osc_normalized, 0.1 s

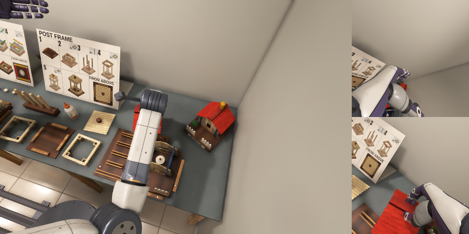R 653 -221 160, -7 16 -98, 90 43 0, 20, tips 15 28 124, 24 63 126, 6 64 125, -10 43 56, -22 42 51. L 547 37 542, 18 -98 1, -93 -17 33, 96, tips 15 12 123, 21 -106 124, 4 -106 125, -13 -107 122, -28 -104 102. Base. Camera 328 -521 766, 49 26 -83, 51 -86 3

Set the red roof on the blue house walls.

[-0.038, -0.039, 0.014, -0.001, -0.002, 0.109, 0.89, 0.000, 0.000, 0.000, 0.000, 0.000, 0.000, 0.000, 0.000, 0.000, 0.000, 0.000, 0.000, 0.000, 0.000, 0.000, 0.000, 0.000, 0.000, 0.000, 0.000, 0.000, -1.00, 0.000, 0.000, 0.000, 0.000, 0.000, 0.000, 0.000, 0.000, 0.000, 0.000, 0.000, 0.000, 0.000, 0.000, 0.000, 0.000, 0.000, 0.000]
